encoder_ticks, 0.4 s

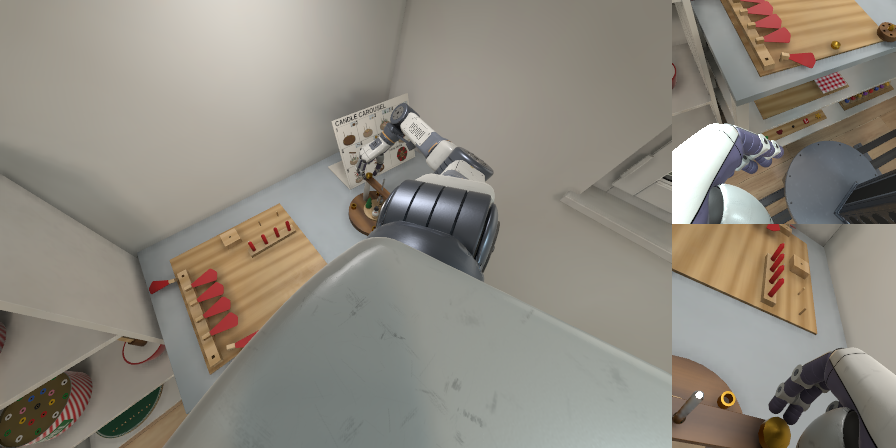R joints -14 63 27 54 98 -86 -96, 324 -679 931, 0 0 -100, 67 74 0, 28, tips 15 24 125, 24 68 126, 6 67 126, -10 40 66, -21 39 59. L joints -57 39 48 133 94 -92 -11, 151 332 1006, -57 -36 -74, -79 49 37, 96, tips 15 12 123, 21 -106 124, 4 -106 125, -13 -107 122, -28 -104 102. Torso joints 821. Base. Head -58 55. Camera 88 -62 1522, 30 -49 -82, -85 -53 0
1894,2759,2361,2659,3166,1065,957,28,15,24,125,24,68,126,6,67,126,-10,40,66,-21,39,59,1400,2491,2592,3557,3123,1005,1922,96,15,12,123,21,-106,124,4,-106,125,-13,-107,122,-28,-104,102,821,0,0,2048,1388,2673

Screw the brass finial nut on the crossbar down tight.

2094,2791,2173,2517,3137,939,730,8,16,33,123,23,61,124,6,61,124,-10,40,64,-21,39,57,1398,2488,2594,3558,3123,1005,1921,96,15,12,123,21,-106,124,4,-106,125,-13,-107,122,-28,-104,102,821,0,0,2048,1389,2673
